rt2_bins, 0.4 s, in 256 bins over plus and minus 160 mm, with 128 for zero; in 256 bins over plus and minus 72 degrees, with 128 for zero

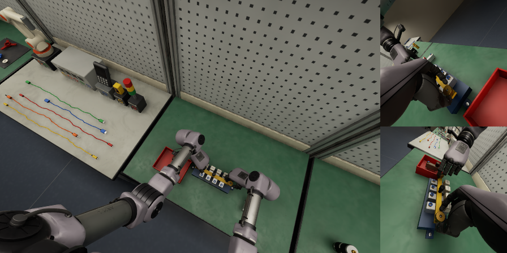R 421 -100 909, -12 2 -99, 34 94 -2, 17, tips 15 24 125, 22 68 126, 5 43 73, -11 40 65, -27 38 59. L 420 86 907, 4 -4 -100, 36 93 -2, 16, tips 15 -25 124, 22 -68 125, 5 -44 73, -11 -40 64, -27 -37 58. Base. Camera 215 29 1806, 39 21 -90, 47 -88 0

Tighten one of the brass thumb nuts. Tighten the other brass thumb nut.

0 127 131 126 128 107 209 210 128 128 128 128 128 128 128 128 129 128 128 129 128 128 128 128 132 130 139 147 210 211 128 128 128 128 127 128 128 128 128 128 128 128 128 128 129 128 128 128
